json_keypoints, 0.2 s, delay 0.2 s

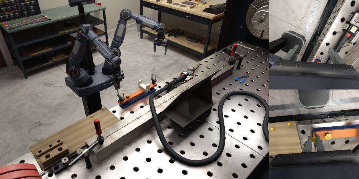R 380 -26 1024, 0 0 -100, -1 100 0, 14. L 275 530 1100, 0 0 -100, 94 35 0, 92. Base. Camera 1516 -765 1988, -63 50 -59, 64 77 -2
{"right": {"points": [379.8, -26.6, 1143.6, 380.0, -42.9, 1023.5, 379.7, -9.4, 1023.6]}, "left": {"points": [274.4, 529.5, 1220.3, 327.3, 549.2, 1100.4, 221.9, 510.1, 1100.1]}, "base": [0.0, 0.0, 0.000]}

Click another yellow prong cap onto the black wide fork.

{"right": {"points": [379.7, -26.3, 1132.7, 379.7, -35.9, 1012.7, 379.5, -15.9, 1012.7]}, "left": {"points": [274.6, 529.4, 1220.0, 327.4, 549.2, 1100.0, 221.9, 510.1, 1099.9]}, "base": [0.0, 0.1, 0.000]}
